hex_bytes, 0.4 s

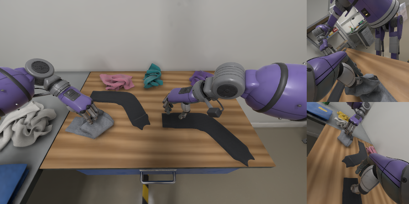R 83 389 271, -1 100 1, -87 -1 49, 35, tips 15 22 125, 21 71 125, 4 71 125, -13 72 121. L -248 415 257, 15 99 -7, -90 17 41, 0, tips 15 -37 124, 22 -51 126, 5 -51 126, -12 -47 122. Base. Head 0 50. Camera 1303, 0 77 64, 100 0 0

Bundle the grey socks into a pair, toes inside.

800800800800800800A3380080080080080080080080080080080080085795A88B8FF7C76A2FFF800800800800800800800800800800800800800800800800800
